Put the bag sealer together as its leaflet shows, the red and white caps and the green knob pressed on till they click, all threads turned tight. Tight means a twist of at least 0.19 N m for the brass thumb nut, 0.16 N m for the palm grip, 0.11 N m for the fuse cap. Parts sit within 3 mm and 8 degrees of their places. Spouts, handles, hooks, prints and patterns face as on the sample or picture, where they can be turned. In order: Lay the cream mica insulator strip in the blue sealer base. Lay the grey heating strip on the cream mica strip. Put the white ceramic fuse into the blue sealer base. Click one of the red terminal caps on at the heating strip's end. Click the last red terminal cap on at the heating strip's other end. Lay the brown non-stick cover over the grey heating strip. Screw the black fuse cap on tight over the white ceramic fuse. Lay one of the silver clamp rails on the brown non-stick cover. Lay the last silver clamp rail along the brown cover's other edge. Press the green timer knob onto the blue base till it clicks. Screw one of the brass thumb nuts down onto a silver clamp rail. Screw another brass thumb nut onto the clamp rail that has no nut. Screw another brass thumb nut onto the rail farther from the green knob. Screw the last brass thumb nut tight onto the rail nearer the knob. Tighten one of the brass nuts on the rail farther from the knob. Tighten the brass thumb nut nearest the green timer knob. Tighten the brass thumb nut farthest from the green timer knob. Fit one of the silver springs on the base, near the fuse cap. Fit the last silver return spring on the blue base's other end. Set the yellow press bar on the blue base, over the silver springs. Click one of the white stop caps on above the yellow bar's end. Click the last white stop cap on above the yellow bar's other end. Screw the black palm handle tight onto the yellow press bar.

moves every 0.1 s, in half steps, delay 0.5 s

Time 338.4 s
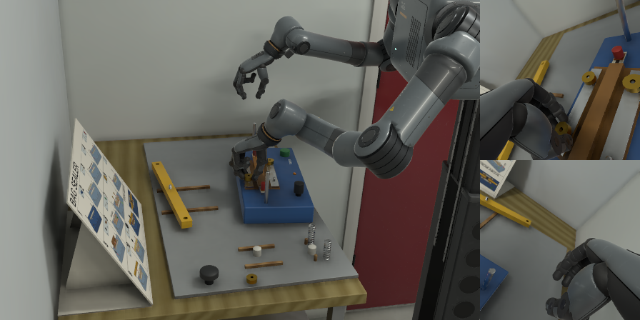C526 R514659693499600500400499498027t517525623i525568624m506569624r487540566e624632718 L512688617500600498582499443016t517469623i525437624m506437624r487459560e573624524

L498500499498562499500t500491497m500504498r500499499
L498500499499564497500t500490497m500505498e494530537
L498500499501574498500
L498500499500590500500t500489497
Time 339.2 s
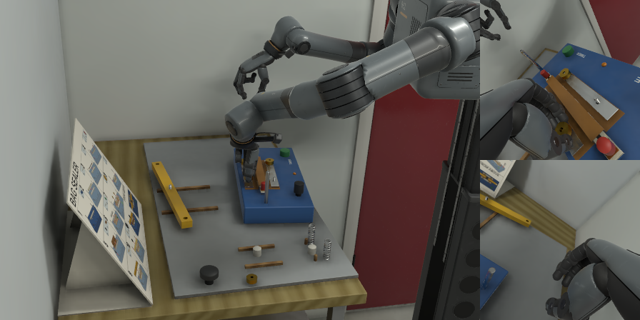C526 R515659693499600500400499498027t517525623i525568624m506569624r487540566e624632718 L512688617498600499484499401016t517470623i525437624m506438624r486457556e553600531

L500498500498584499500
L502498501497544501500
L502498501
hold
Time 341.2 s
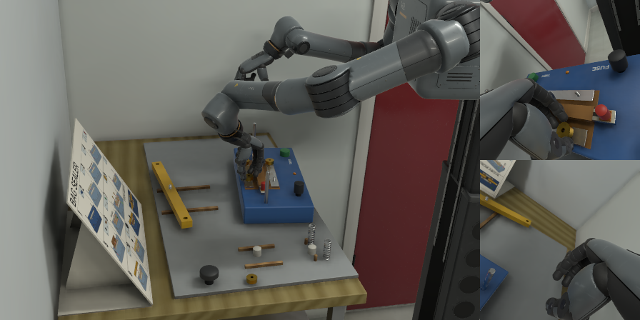C526 R514659693499600500400499498027t517525623i525568624m506569624r487540566e624632718 L512687617498600498448498415024t517474623i525433625m506434624r486457556e552602537

L503502499502434501500r500501503e551566470
L504500502502428501500r500500502
L502502501499412502500
L498502499499400502500
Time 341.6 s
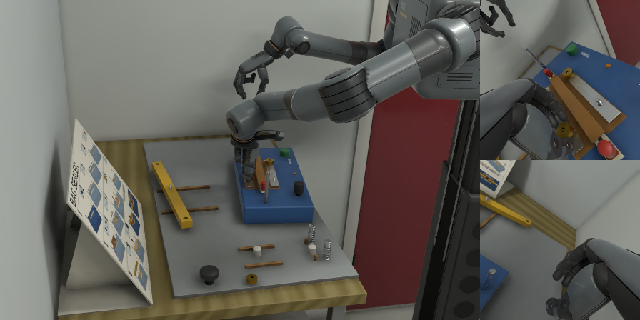C526 R514659693499600500400499498027t517525623i525568624m506569624r487540566e624632718 L512687617499600498501498400025t517474623i525432625m506432624r487459562e554599528

L498500499498396504500
L497502501498396504500e545576565
L497504501499396502500
L498504499499396502500
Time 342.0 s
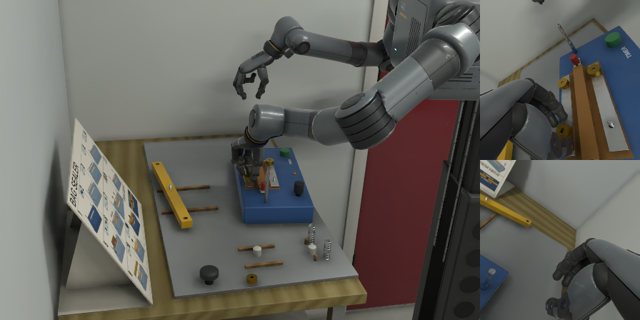C526 R514659693499600500400499498027t517525623i525568624m506569624r487540566e624632718 L513687617501600499550499414027t516475623i525432625m506432625r487460566e565612521

L500504500497394501500e514538605
L502504501497394501500e498518607
L500502500497396501500
L502502501496414498500
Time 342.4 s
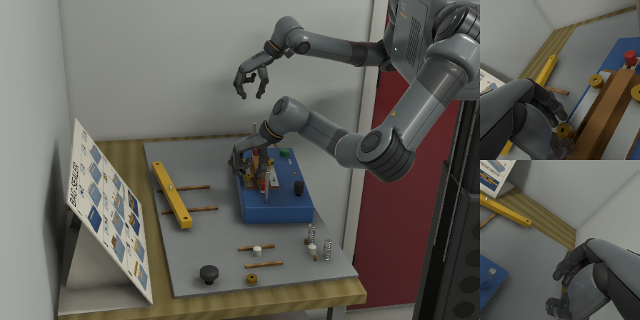C526 R515659693499600500400499498027t517525623i525568624m506569624r487540566e624632718 L512687617501600500596499473027t516475623i525432625m506432625r487460567e578631530

L504502500496454498500
L503500499498486499500
hold
hold
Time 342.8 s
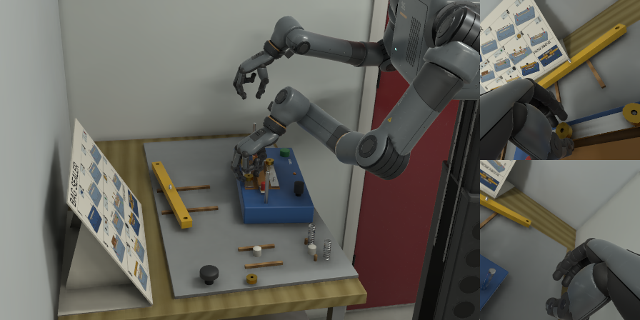C526 R514659693499600500400499498027t517525623i525568624m506569624r487540566e624632718 L512688617500600501587499549027t516475623i525432625m506432625r487460567e581640551

hold
L502502501500502500500t500499500i500502500m500502500
L501502503500504500500t500496500i499506500m500506500
L500500500500504500500
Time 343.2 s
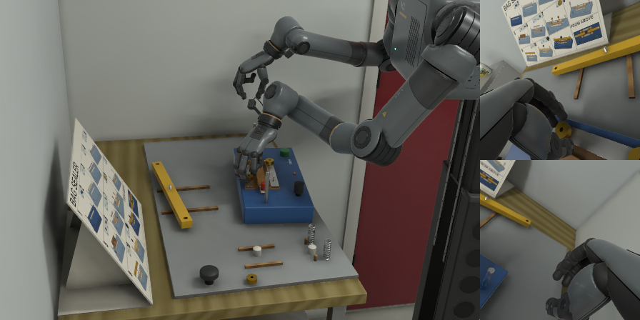C526 R514659693499600500400499498027t517525623i525568624m506569624r487540566e624632718 L512688617500600500561500580027t516475623i525432625m506432625r487460567e582640564

L499498497500512500500t500496501i500502500
L500500500500548500500t500499500i500502499m500501499e493498444
L502500501500586500500t501497499i500504499m500503499r500500499
L503500499500604500500t501492497i499506498m500505497r500500497
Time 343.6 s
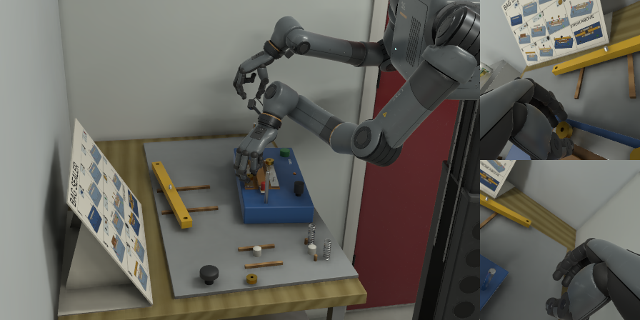C526 R514659693499600500400499498027t517525623i525568624m506569624r487540566e624632718 L512688617500600501561500579026t516475623i525432625m506432625r487460567e582640564

L501500498501606498500e489470389
L500498500501606498500t500491498i500506499m500505498r500500497
L502498501500606500500t500490497i499506498m500505498r500500497e476444408
L502498501500606500500m500506498r500500497
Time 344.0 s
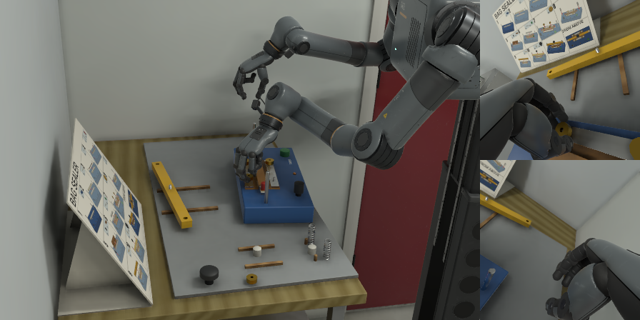C526 R514659693499600500400499498027t517525623i525568624m506569624r487540566e624632718 L512688617500600500580500561019t517471624i525436625m506436625r487460567e581640552

L501498498501606498500i500507498r500500497
L501498498502600496500r500500497e439408459
L502498501502594496500
L500498500501582498500r500499497
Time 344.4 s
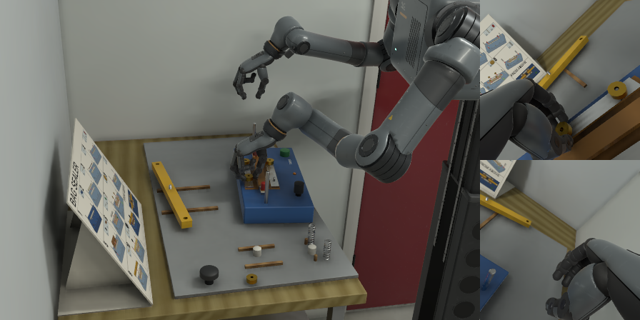C526 R514659693499600500400499498027t517525623i525568624m506569624r487540566e624632718 L512689617501600499600499494017t517470623i525437624m506437624r487459564e578634535

L500498500501568498500
L499498497501562498500
L499498497500562500500i500505499r500499499
L498498499498564499500e486508535
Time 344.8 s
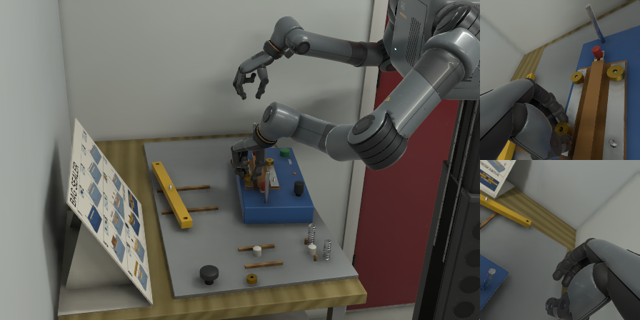C526 R514659693499600500400499498027t517525623i525568624m506569624r487540566e624632718 L512688617499600498566499425016t517469623i525437624m506437624r487459560e569617522

L500498500499568497500r500499499
L500498500501576498500i500506498m500505498
L500498500500590500500
L500498500498602499500
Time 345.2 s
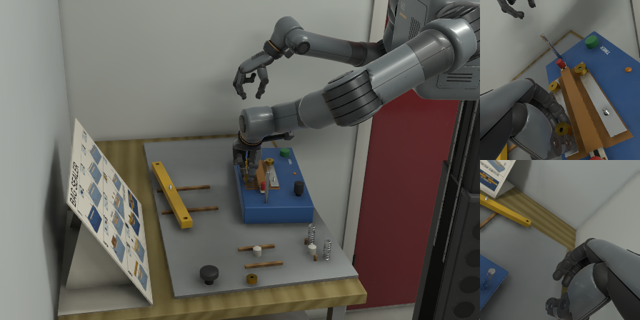C526 R514659693499600500400499498027t517525623i525568624m506569624r487540566e624632718 L512688617499600499516499401016t517470623i525438624m506437624r487458557e555598526

L500498500498606499500
L500498500498596499500
L500498500498566499500
L500496500498536499500
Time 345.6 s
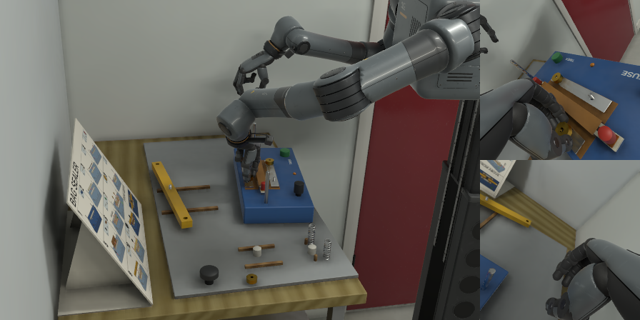C526 R514659693499600500400499498027t517525623i525568624m506569624r487540566e624632718 L512688617498600500457499410016t517470623i525437625m506438624r486457556e551603539

hold
Lt499490498
Lt499494498i500504499m500503499
hold
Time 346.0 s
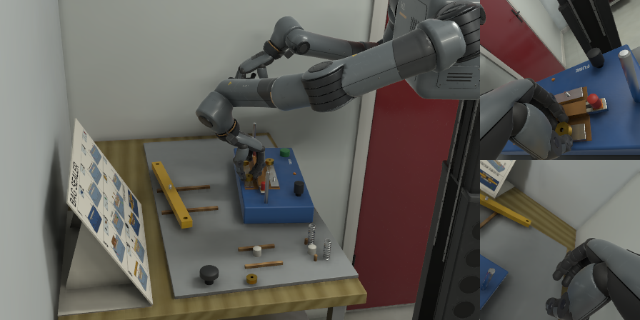C526 R514659693499600500400499498027t517525623i525568624m506569624r487540566e624632718 L512689617499600501410499456016t517470623i525437624m506438624r486457556e549604557

hold
hold
hold
L500496500
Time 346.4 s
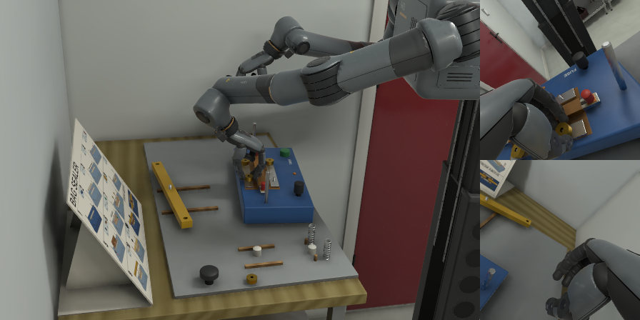C526 R514659693499600500400499498027t517525623i525568624m506569624r487540566e624632718 L512689617499600500404499471016t517470623i525437624m506438624r486457556e549604563

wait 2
L500494500500498500500t500495499i500503499m500502499e499490493
L500490500500486500500t500499500i500501500m500501500e494488480
L500492500499448502500t500501500i500499500m500499500e498494436
L500496500501412503500t500502500i500499500m500499500e506498395
L501500498502396501500t500503500i500498500m500497500
L502502496503392499500i500498500m500497500
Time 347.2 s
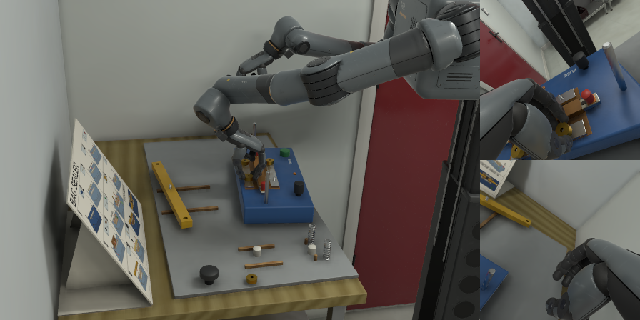C526 R514659693499600500400499498027t517525623i525568624m506569624r487540566e624632718 L512688617499600500404499471017t517471623i525437625m506437624r486457556e549604563

L501502498502402501500t500501500e524488408
L502500501502416501500i500498500m500498500r500500501
L502500501502424501500
L502502501500428500500i500498500m500498500r500501501e519496458
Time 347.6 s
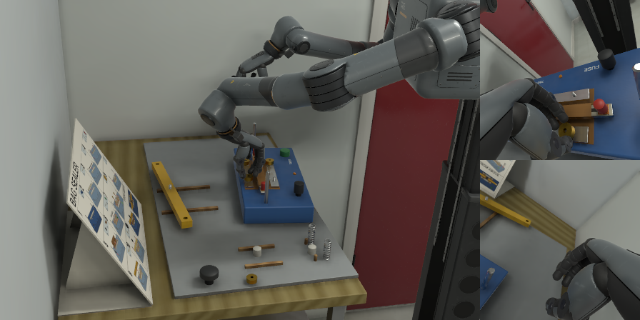C526 R514659693499600500400499498027t517525623i525568624m506569624r487540566e624632718 L512687617498600499428498431019t516472623i525435625m506436625r486457556e549602550

L504502502502432501500t500501501r500501505e533528462
L504502500502432501500i500499500r500502506
L504500502502426501500r500502507
L502502501500418500500r500501505
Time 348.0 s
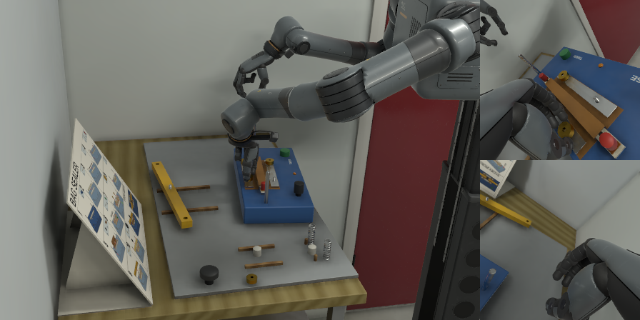C526 R514659693499600500400499498027t517525623i525568624m506569624r487540566e624632718 L512687617499600498497498400024t516473623i525433625m506433625r486457557e554599528

L498502499499408502500r500500504
L496502498499398502500
L498504499499392502500
L498504499499390502500e538574581
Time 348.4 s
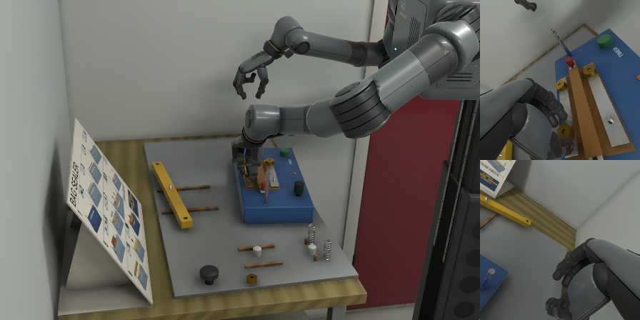C526 R514659693499600500400499498027t517525623i525568624m506569624r487540566e624632718 L512687617500600499541499409026t516474624i525431625m506432625r487459562e560604522

L498504499497388501500
L498504499497390501500e516544610
L503506499496390498500e502524611
L503506499496390498500
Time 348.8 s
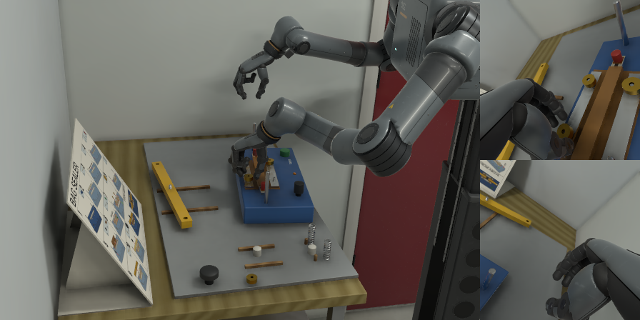C526 R514659693499600500400499498027t517525623i525568624m506569624r487540566e624632718 L512687617501600500591499458027t516475624i525431625m506432625r487460566e574625525

L503504499496416500500
L504502500496458498500
L503500497498486499500
hold
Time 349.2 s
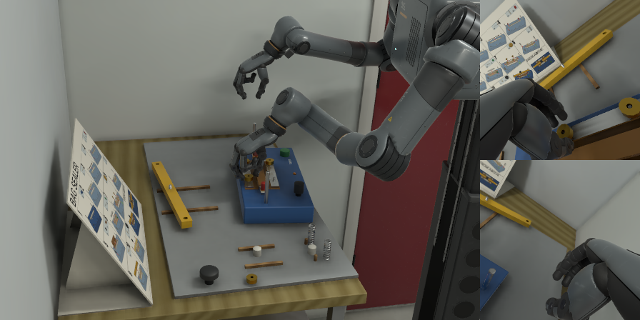C526 R514659693499600500400499498027t517525623i525568624m506569624r487540566e624632718 L512687617500600502592499539027t516474624i525431625m506432625r487460567e580638544

hold
hold
hold
hold
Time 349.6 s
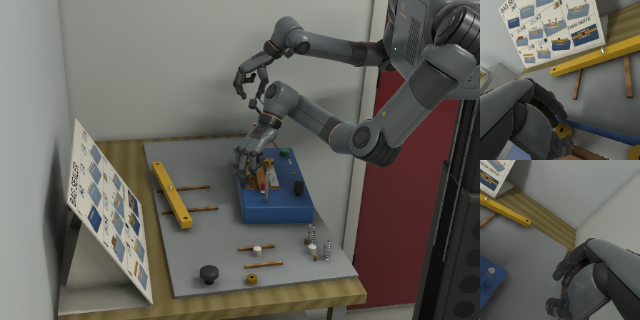C526 R514659693499600500400499498027t517525623i525568624m506569624r487540566e624632718 L512688618500600501562499578027t516474624i525431625m506432625r487460567e581640563

L500502500
hold
hold
hold
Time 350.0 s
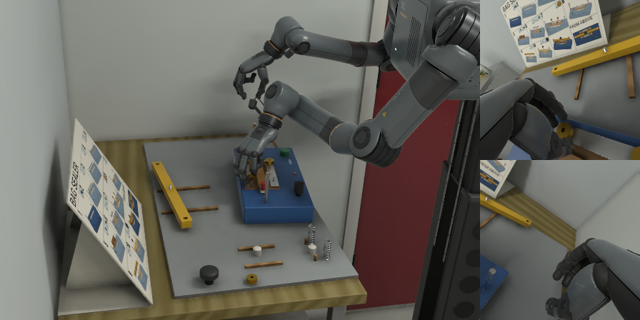C526 R514659693499600500400499498027t517525623i525568624m506569624r487540566e624632718 L512688617500600500562500578027t516474624i525431625m506432625r487460567e581640563

Lt501499500i500502500m500501500
L500502500t501495500i499506500m500505500
Le494498495
L501500498501504498500t500499500i500502500m500501500
